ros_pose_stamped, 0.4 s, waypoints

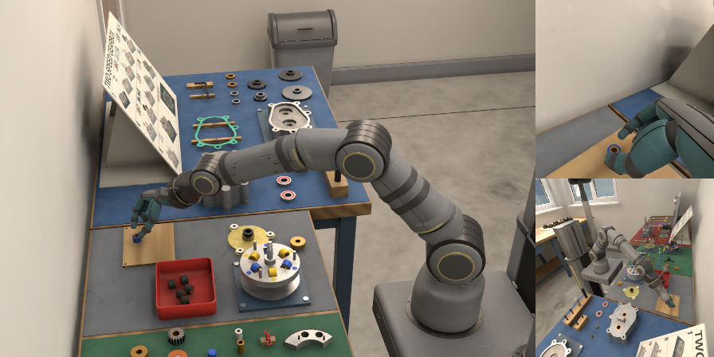R 644 -236 37, 52 24 -82, 42 -91 0, 11, tips 13 23 104, 13 56 105, 5 36 62. Base. Camera 547 993 979, -12 -82 -56, -99 15 -1
pose: {position: {x: 0.6442, y: -0.2356, z: 0.0373}, orientation: {x: -0.932, y: -0.206, z: -0.292, w: 0.065}}
gripper: {position: 0.0113}
thumb: {thumb_x: 0.0130, thumb_y: 0.0225, thumb_z: 0.1040}
index: {index_x: 0.0134, index_y: 0.0565, index_z: 0.1049}
middle: {middle_x: 0.0051, middle_y: 0.0364, middle_z: 0.0619}
base: {forward: 0.0000, left: 0.0000, turn_left: 0.000}

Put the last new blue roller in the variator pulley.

pose: {position: {x: 0.6453, y: -0.2362, z: 0.0180}, orientation: {x: -0.931, y: -0.206, z: -0.293, w: 0.065}}
gripper: {position: 0.0140}
thumb: {thumb_x: 0.0129, thumb_y: 0.0206, thumb_z: 0.1042}
index: {index_x: 0.0124, index_y: 0.0578, index_z: 0.1051}
middle: {middle_x: 0.0051, middle_y: 0.0365, middle_z: 0.0621}
base: {forward: -0.0001, left: 0.0001, turn_left: 0.000}
